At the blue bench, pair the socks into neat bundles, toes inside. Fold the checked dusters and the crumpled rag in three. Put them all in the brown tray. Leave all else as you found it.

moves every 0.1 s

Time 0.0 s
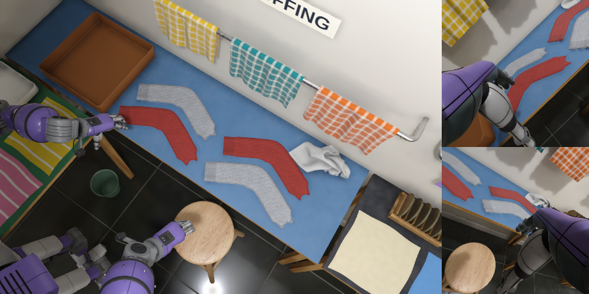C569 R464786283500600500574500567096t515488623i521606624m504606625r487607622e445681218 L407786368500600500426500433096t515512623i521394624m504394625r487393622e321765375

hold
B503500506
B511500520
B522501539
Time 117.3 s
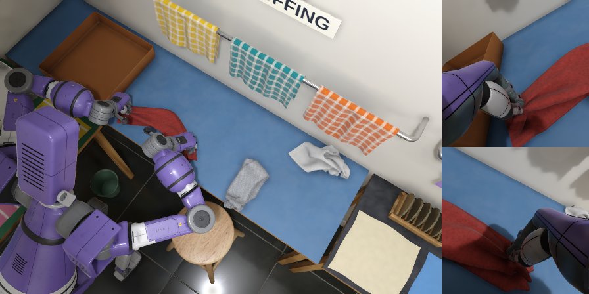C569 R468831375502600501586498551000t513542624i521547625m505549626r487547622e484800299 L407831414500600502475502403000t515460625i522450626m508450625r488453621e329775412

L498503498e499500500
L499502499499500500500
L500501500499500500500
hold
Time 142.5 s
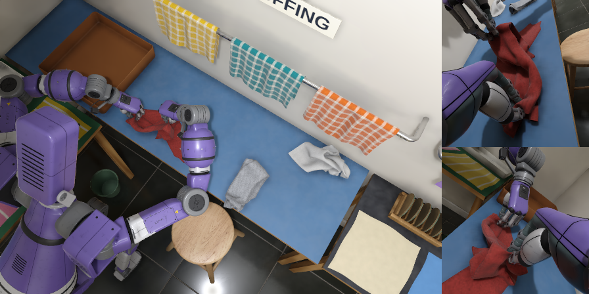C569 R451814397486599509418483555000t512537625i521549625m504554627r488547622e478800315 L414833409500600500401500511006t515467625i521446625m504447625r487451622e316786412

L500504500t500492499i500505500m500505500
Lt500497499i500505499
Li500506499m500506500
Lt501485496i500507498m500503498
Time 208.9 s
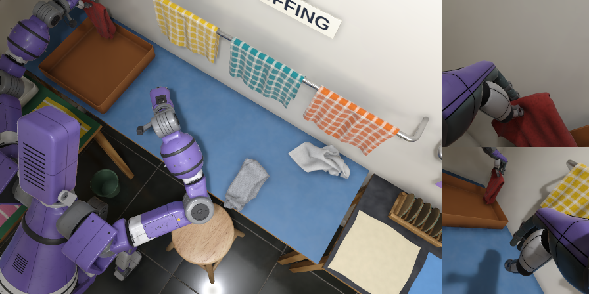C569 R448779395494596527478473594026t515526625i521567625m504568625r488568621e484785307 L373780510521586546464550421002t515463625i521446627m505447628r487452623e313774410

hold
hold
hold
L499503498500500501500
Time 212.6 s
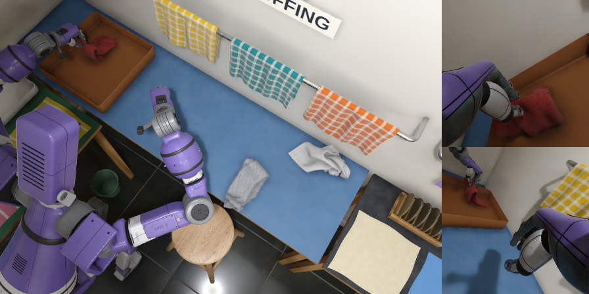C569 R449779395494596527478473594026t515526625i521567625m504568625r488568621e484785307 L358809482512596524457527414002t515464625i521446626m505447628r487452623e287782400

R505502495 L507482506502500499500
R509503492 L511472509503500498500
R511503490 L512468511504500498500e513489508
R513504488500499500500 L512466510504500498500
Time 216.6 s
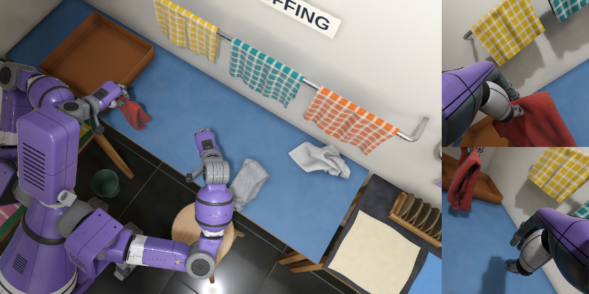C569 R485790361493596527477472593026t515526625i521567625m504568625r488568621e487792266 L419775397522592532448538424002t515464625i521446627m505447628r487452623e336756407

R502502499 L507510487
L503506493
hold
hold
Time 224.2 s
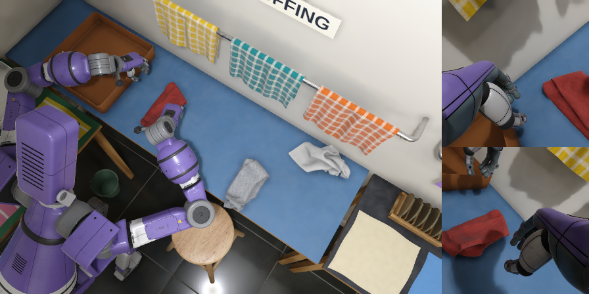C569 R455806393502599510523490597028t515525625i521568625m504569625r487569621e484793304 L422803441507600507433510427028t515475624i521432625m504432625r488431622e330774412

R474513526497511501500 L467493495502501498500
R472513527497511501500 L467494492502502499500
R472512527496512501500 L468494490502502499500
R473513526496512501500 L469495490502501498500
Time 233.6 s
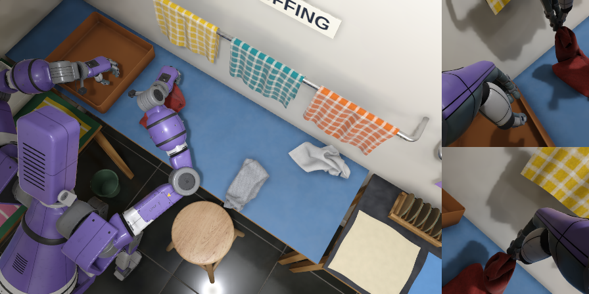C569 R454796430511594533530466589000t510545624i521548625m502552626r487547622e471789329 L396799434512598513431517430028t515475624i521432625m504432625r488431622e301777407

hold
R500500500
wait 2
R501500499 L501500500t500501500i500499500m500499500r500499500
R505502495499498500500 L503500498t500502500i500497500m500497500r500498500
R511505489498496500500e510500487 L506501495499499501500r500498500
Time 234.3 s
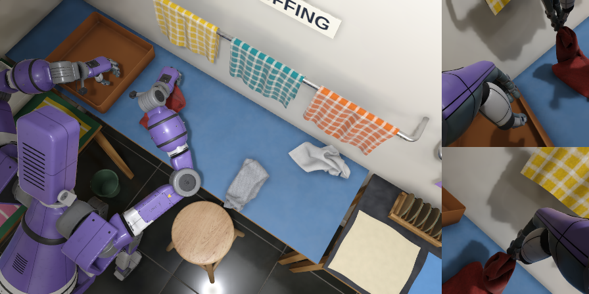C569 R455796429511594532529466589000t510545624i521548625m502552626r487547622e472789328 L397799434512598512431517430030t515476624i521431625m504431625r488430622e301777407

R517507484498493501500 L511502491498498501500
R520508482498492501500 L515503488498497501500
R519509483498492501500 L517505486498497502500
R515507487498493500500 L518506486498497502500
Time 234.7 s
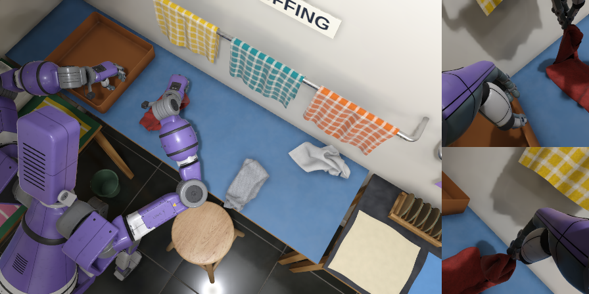C569 R462800421506595530519469593000t510546623i521548625m502553626r487547622e477791320 L403801429509599510433513427033t515477624i521429625m504429625r488429622e307776409

R513507489498494500500 L520508485498497502500
R511506491498496501500 L521509484498498502500
R510507491498497501500 L523511483498498502500
R508506492498496500500 L524513484498497502500e529496504
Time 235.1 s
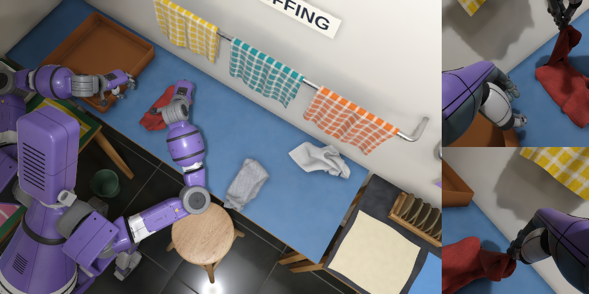C569 R466802418504596528514471595000t510546623i521548625m502553626r487547622e480793315 L411804423507599508435510424033t515477624i521429625m504429625r488429622e318775411

R508505494498496500500 L524515484498497501500
R507504495498496500500 L524515483498497501500
R506505495498497501500 L523516484498497502500
R505504495499497501500 L523515484498497502500
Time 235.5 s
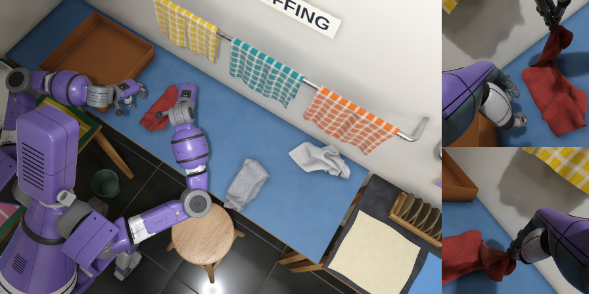C569 R470805415502597526509474596000t510546623i521548625m502553626r487547622e481793312 L421811415503600505439506421033t515477624i521429625m504429625r488429622e330775412

R504503496 L522516484497497502500
R502502497 L523517483497497502500e528502499
R502502497 L520519485497497501500
R502502497 L515521489498497501500
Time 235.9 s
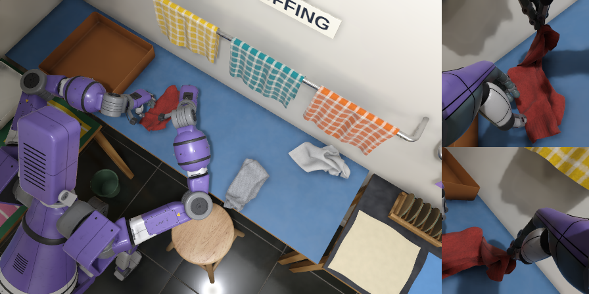C569 R470806414502597526508474596000t510546623i521548625m502553626r487547622e482795311 L429818409501600501442501418033t515477624i521429625m504429625r488429622e342777412

R502500498 L509522494
R502501499 L504523497
R502502499 L502520499
L501516499
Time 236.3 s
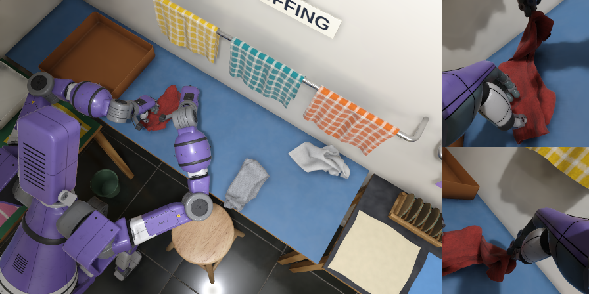C569 R471806413502597526508474596000t510546623i521548625m502553626r487547622e482795310 L432827407501600500444500417033t515477624i521429625m504429625r488429622e345781412

L500509500
hold
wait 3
L500501500
L500503500
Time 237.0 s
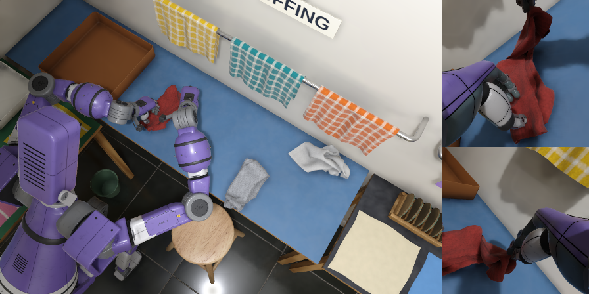C569 R471806413502597526508474596000t510546623i521548625m502553626r487547622e482795310 L432829407501600500443500418033t515477624i521429625m504429625r488429622e345783412

L500504500
L500504500
L500503500
L500503500
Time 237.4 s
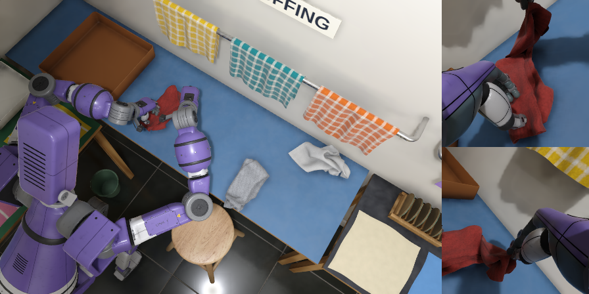C569 R471806413502597526508474596000t510546623i521548625m502553626r487547622e482795310 L432830407501600500443500418033t515477624i521429625m504429625r488429622e345784412

L500503500
L500503500
L500503500
L500503500
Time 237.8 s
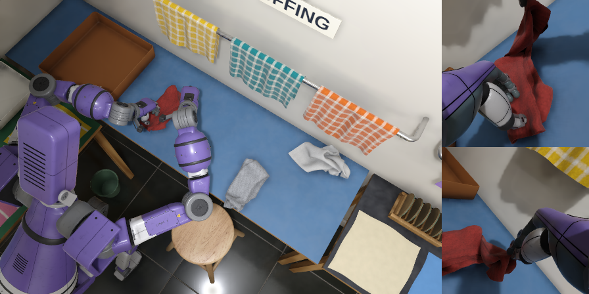C569 R471806413502597526508474596000t510546623i521548625m502553626r487547622e482795310 L432832407501600500443500418033t515477624i521429625m504429625r488429622e345784412

hold
hold
hold
L500501500
L500502500
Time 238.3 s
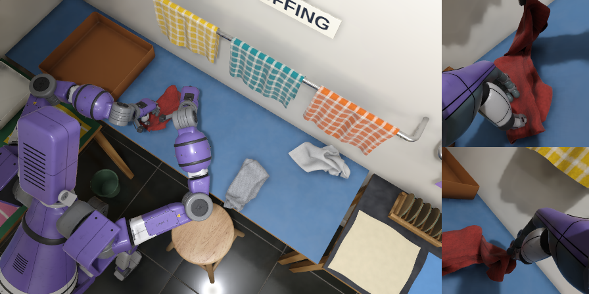C569 R471806413502597526508474596000t510546623i521548625m502553626r487547622e482795310 L432832407501600500443500418033t515477624i521429625m504429625r488429622e345785412

L500503500
L500503500
L500504500
L500504500
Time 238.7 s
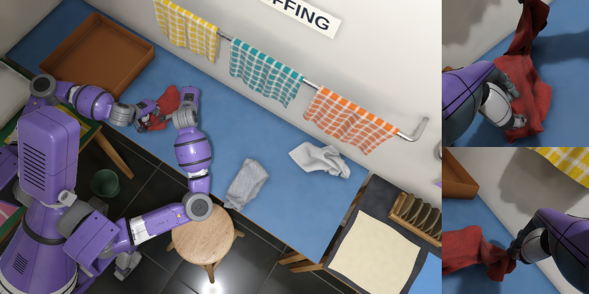C569 R471806413502597526508474596000t510546623i521548625m502553626r487547622e482795310 L432833407501600500443501418033t515477624i521429625m504429625r488429622e345785412

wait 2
Lt500495500i500503500m500504500r500504500
L500504499r500505500
Lt500495500i500504500m500505500r500505500
L499503499t500496500i500504500m500504500r500505500
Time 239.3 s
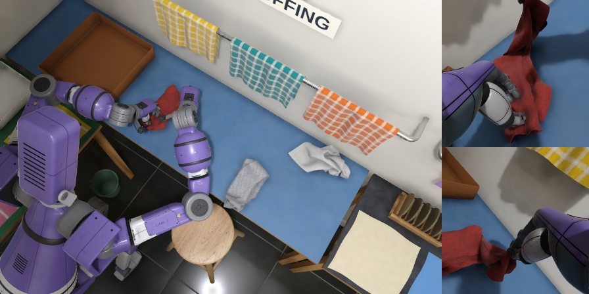C569 R471806413502597526508474596000t510546623i521548625m502553626r487547622e482795310 L432833408501600501444501417026t515473624i521431625m504432625r488433622e345786412

Lt500496500m500504500r500505500
Lt500496500i500504500m500504500r500505500
Lt500496500i500504500m500504500r500505500
L500504500t500496500i500504500m500504500r500505500
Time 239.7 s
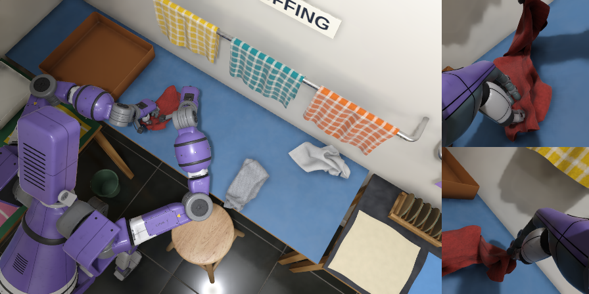C569 R471806413502597526508474596000t510546623i521548625m502553626r487547622e482795310 L432833407501600501444501417018t515469624i521435625m504437625r488439622e345786412

Lt500496500i500504500m500504500r500505500
Lt500495500i500504500m500504500r500505500
L499503499t500495500i500504501m500504501r500505500
Lt500495499i500504500m500504500r500505500
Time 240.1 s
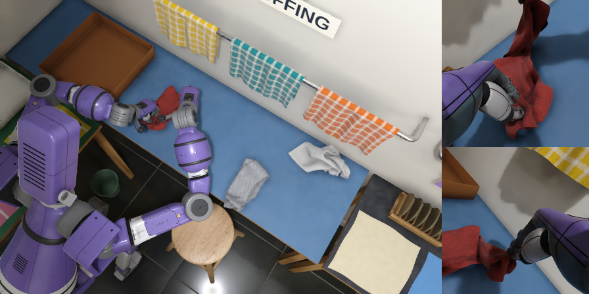C569 R471806413502597526508474596000t510546623i521548625m502553626r487547622e482795310 L432833408501600501444501417008t516464625i521439626m504442625r488446622e345786412

L499504499t499495500i500506500m500505500r500505500
Lt499495500i500507500m500505500r500505500
Lt499495500i500506500m500505500r500505500
L499504499t500492499i500503499m500506500
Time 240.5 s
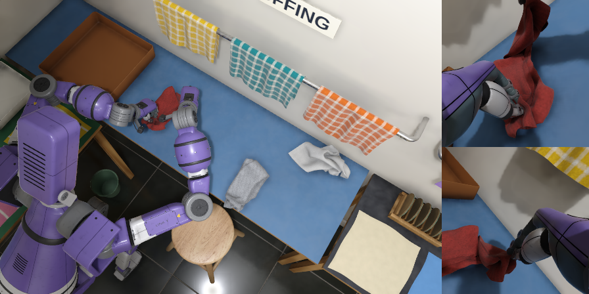C569 R471806413502597526508474596000t510546623i521548625m502553626r487547622e482795310 L432833408501600501444501417001t515461626i521444627m504446626r488452622e345785412

L499504499i500501499m500506499
Lt500496499i500503499m500502499
Lt501484494i499511497m500505497
L499503499t503471486i499519493m501509495
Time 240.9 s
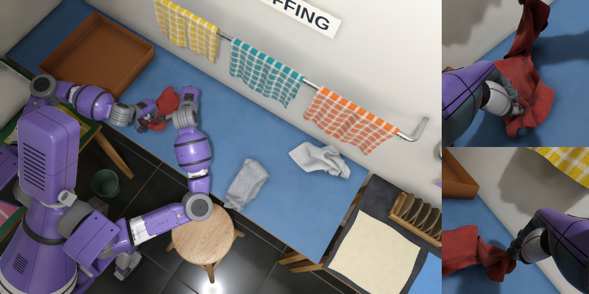C569 R471806413502597526508474596000t510546623i521548625m502553626r487547622e482795310 L432833408501600501444501417000t515460626i521444626m504447626r488453622e345785412

Lt505460477i498525488m501513493
hold
L500504500
Li497524488
L500503500
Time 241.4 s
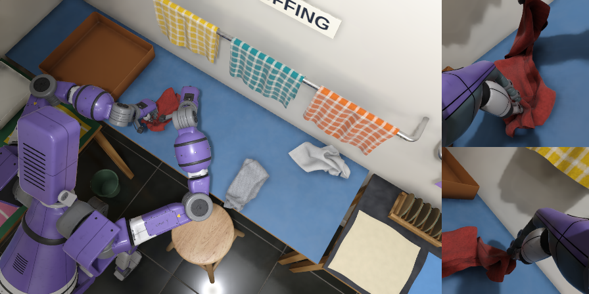C569 R471806413502597526508474596000t510546623i521548625m502553626r487547622e482795310 L432833407501600500443501418000t516459625i522446626m503450625r488454622e345785412

Lt505461478
hold
hold
hold
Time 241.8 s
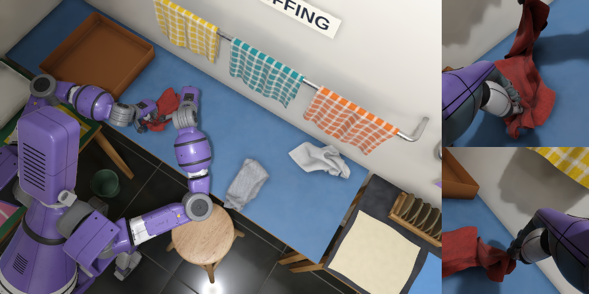C569 R471806413502597526508474596000t510546623i521548625m502553626r487547622e482795310 L432833407501600500443501418000t515459625i521446626m502450625r488454622e345785412

hold
L499504500
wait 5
L500496501
L500490502501500500500
L500482503502500499500i498525488
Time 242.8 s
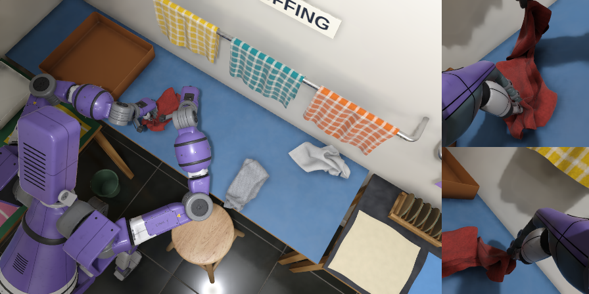C569 R471806413502597526508474596000t510546623i521548625m502553626r487547622e482795310 L432831408501600501443502418000t515458625i521446626m503450625r488454622e345785412

L499476504503500499500
L499473504504500499500
L500473504504500499500
L500473505504500498500e498486499
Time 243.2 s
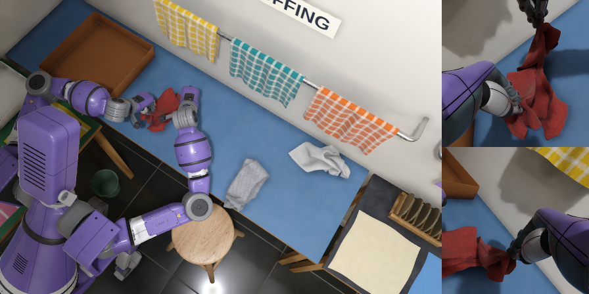C569 R471806413502597526508474596000t510546623i521548625m502553626r487547622e482795310 L432821409503600506443506418000t515458625i521446626m502450625r488454622e345780412

L500473506504501497500e495484499
L499474507504501497500
L499474508504501497500
L499475509504501497500
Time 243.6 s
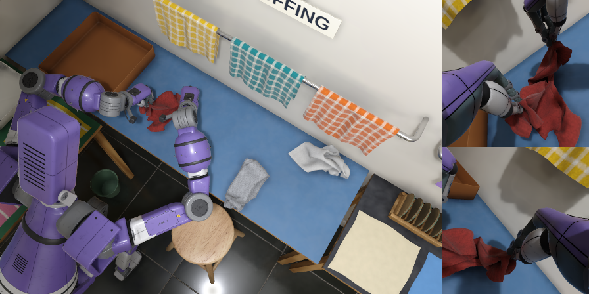C569 R471806413502597526508474596000t510546623i521548625m502553626r487547622e482795310 L432810412507599511443513419000t515458625i521445626m502450625r488454622e343775412

L498475510505502497500
L497475510505502497500
L497474510505501497500
L497475509504501497500
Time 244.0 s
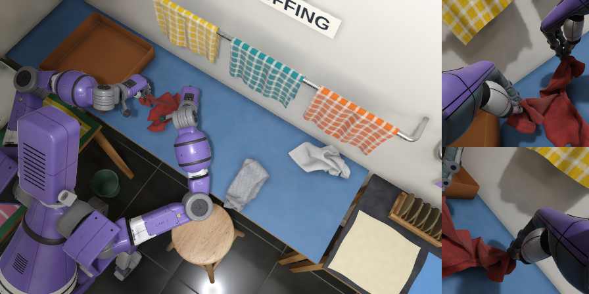C569 R471806413502597526508474596000t510546623i521548625m502553626r487547622e482795310 L431799417512598518442521421000t515458625i521445626m502450625r488454622e339771411

L497475509504501496500e491489498
L496475508504501496500
L495475507505501497500
L494475506505501497500
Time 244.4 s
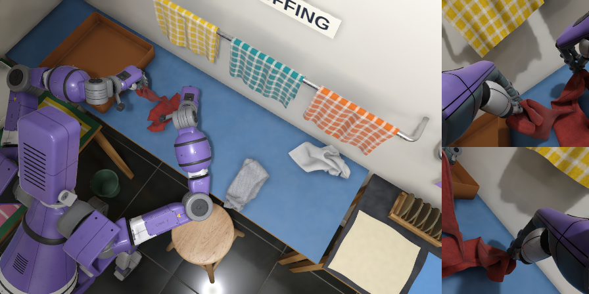C569 R471806413502597526508474596000t510546623i521548625m502553626r487547622e482795310 L430789420517596523442529424000t515458625i521445626m502450625r488454622e336767411

L493475505504501497500
L493475504503501497500
L492474503504501497500
L490475502504501497500
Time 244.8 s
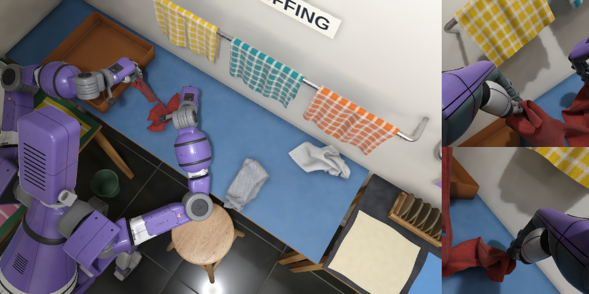C569 R471806413502597526508474596000t510546623i521548625m502553626r487547622e482795310 L427778422521593528442536426000t515458625i521445626m502450625r488454622e332765410

L489476501504501497500e489491497
L489476500503501497500e489489496
L488475499503501497500
L488477499503501498500
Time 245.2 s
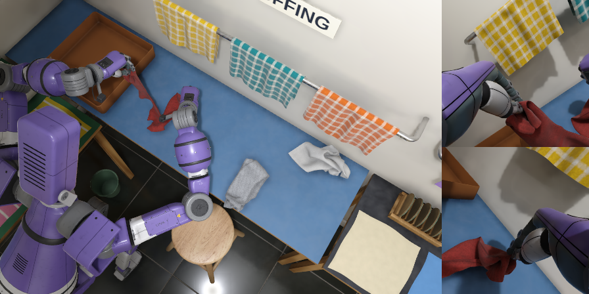C569 R471806413502597526508474596000t510546623i521548625m502553626r487547622e482795310 L422767422526591533443542430000t515458625i521445626m502450625r488454622e327761409

L489479499503501498500
L491484499502501498500
L493487499502500499500
Le500502501
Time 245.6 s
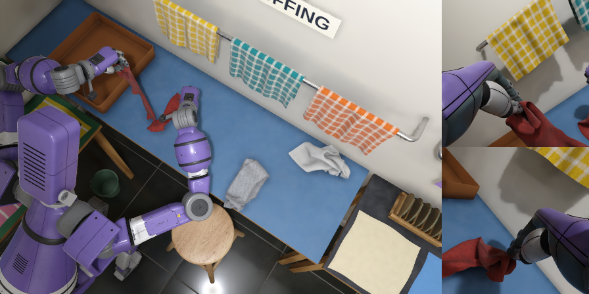C569 R471806413502597526508474596000t510546623i521548625m502553626r487547622e482795310 L418760422528589536443546431000t515458625i521445626m502450625r488454622e324760408

L499497500501500500500
hold
hold
hold
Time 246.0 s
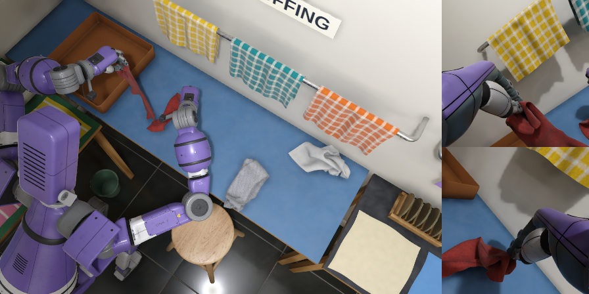C569 R471806413502597526508474596000t510546623i521548625m502553626r487547622e482795310 L418760422528589536443546432000t515458625i521445626m502450625r488454622e324760409

hold
hold
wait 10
R501494498501501499500 L499498499
R501486495502502499500 L498495498500500499500
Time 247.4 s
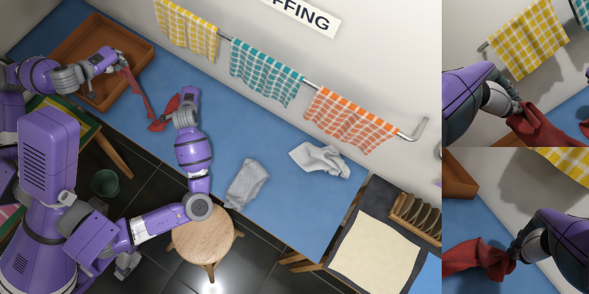C569 R471806413502597526508474596000t510546623i521548625m502553626r487547622e482795309 L418760422528589536443546432000t515458625i521445626m502450625r488454622e324760409

R501478493503504499500 L498491496
R501474491504505499500 L497489495501499499500
R501472490505505499500 L497489495501499499500
R501472489505505499500 L497489495
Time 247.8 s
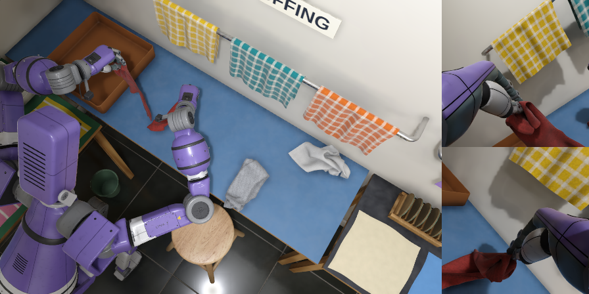C569 R472795410505595531514468594000t510546623i521548625m502553626r487547622e483792307 L417756421529588537445548432000t515458625i521445627m502450625r488454622e324759408

R500472489504505499500t510535480 L498490496501500499500e504502501
R500473489504506500500 L498491496501500499500e505504502
R501472488505506500500 L497492496501499499500
R501473488504505499500 L497491495
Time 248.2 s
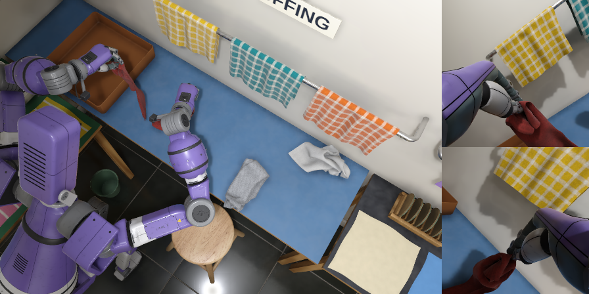C569 R472784405509593537521462590000t510546623i521548625m502553626r487547622e485788305 L416752419531587538446549432000t515458625i521445627m502450625r488454622e326759408

R500472488504505499500 L497493494501499499500
R500471488503505499500e501486496 L497493495
R500471487503504499500e501482494 L498494496
R500469487503504499500e500482496 L498494496
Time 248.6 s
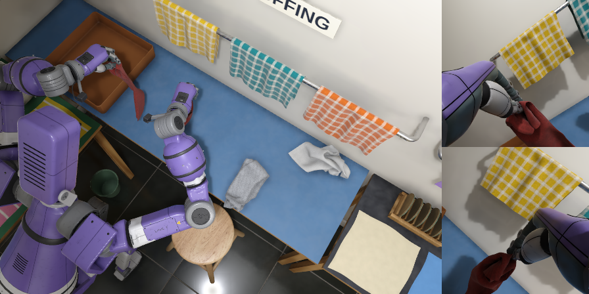C569 R472772400513590541526457586000t510546623i521548625m502553626r487547622e485782303 L415749417531586539447550432000t515458625i521445627m502450625r488454622e326757407

R500469487502504499500 L498494495501499499500
R499468487502505499500 L498494495
R499468485503505499500 L498494495
R498470485503504499500 L498494495500499500500
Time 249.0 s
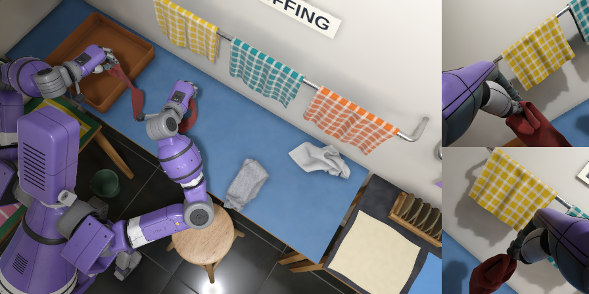C569 R472759395517589543531454583000t510546623i521548625m502553626r487547622e484776302 L414747415532586541448551432000t515458625i521445627m502450625r488454622e326755407

R498472484503504499500 L498495495
R498476484502505499500 L498496494501499500500
R498478483503505499500 L497497494
R496481483503505499500 L497498494501499499500
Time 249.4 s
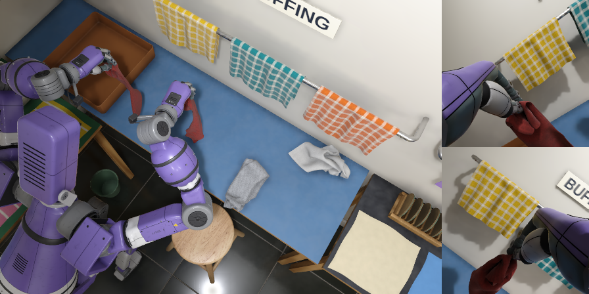C569 R472749389520587545535450579000t510546623i521548625m502553626r487547622e484771301 L413745413531585542449552432000t515458625i521445627m502450625r488454622e327754406

R495486482502505499500 L497499494
R494490481501505499500 L497499493500499500500
R492493478501506499500 L496500491500499500500
R490494475500507500500e499489491 L496500490500498500500
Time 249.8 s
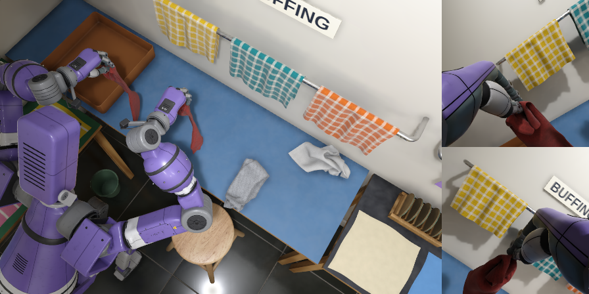C569 R469744380526585546540447575000t510546623i521548625m502553626r487547622e484767298 L412745410531585543450553431000t515458625i521445627m502450625r488454622e327753406

R488495475500507500500e498488493 L496500490
R487496477500506500500e498489494 L497500491500498500500
R489498482499505500500 L498499493
R492499486499504500500 L499500496
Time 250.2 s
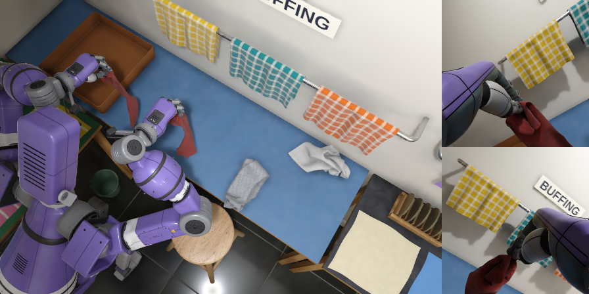C569 R465742370530585544547447571000t510546623i521548625m502553626r487547622e483763295 L410744406530585544452553430000t515458625i521445627m502450625r488454622e327751405

R496500492 L499500498
hold
R500500500
hold
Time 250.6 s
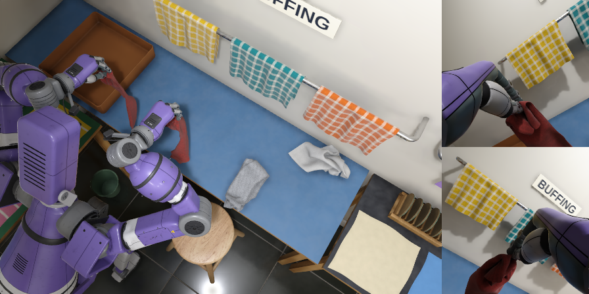C569 R464742368531585543548447570000t510546623i521548625m502553626r487547622e483763295 L410744406530585543452553430000t515458625i521445627m502450625r488454622e327751405

hold
hold
B497500500
B486499500
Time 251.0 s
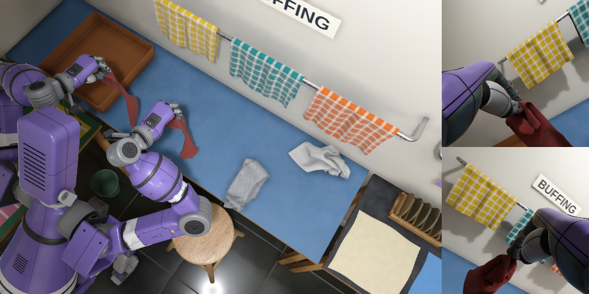C569 R464742368531585543548447570000t510546623i521548625m502553626r487547622e483762295 L410745406530585543452553430000t515458625i521445627m502450625r488454622e327751405

B470499500
B457499500
B450498500
B455498500
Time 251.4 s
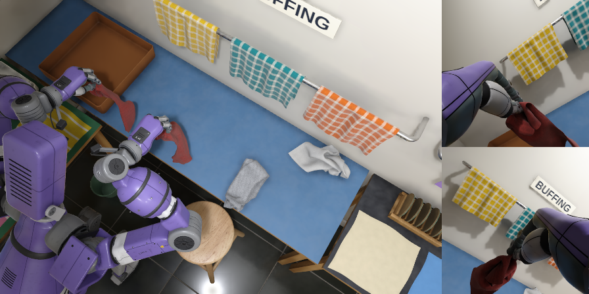C569 R455742355531585543548447570000t510546623i521548625m502553626r487547622e475762282 L401744392530585543452553430000t515458625i521445627m502450625r488454622e319751392

B469499500
hold
hold
hold
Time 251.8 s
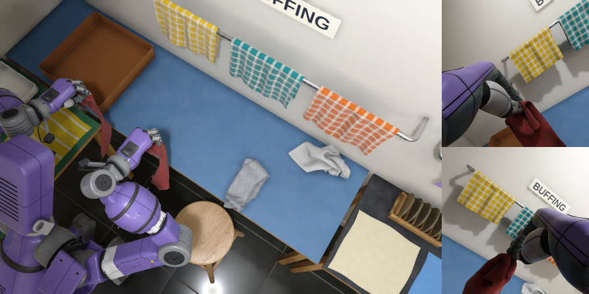C569 R450742348531585543548447570000t510546623i521548625m502553626r487547622e470762275 L397744385530585544452553430000t515458625i521445627m502450625r488454622e314751385

hold
hold
hold
hold
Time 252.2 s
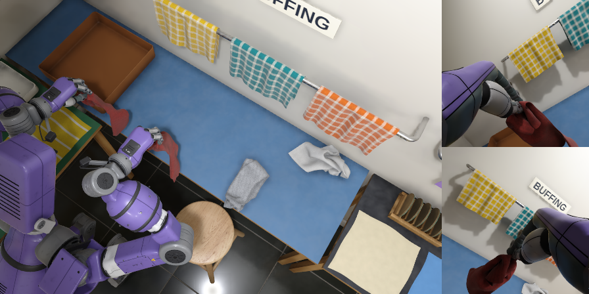C569 R451742349531585543548447570000t510546623i521548625m502553626r487547622e470762276 L397744386530585543452553430000t515458625i521445627m502450625r488454622e315751385

hold
hold
hold
hold
